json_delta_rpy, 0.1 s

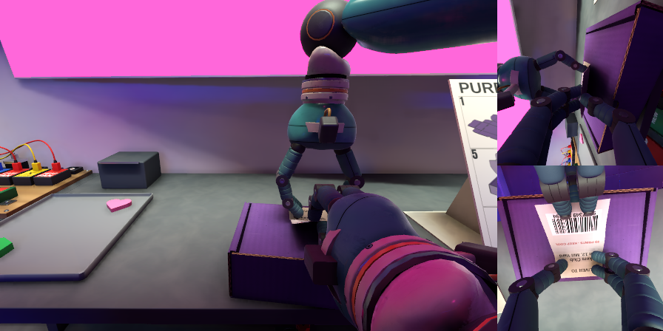R 525 -98 85, -9 2 -100, 14 99 1, 34, tips 0 -27 146, 12 24 146, -12 24 146. L 446 -88 105, 96 -5 -28, -28 1 -96, 0, tips 0 8 145, 12 -4 146, -12 -5 146. Base. Head 0 17. Camera 200 0 248, 96 0 -30, 0 -100 0

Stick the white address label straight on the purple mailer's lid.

{"right": {"position": {"x": -0.1, "y": 0.3, "z": -0.3}, "grip": 0.28}}
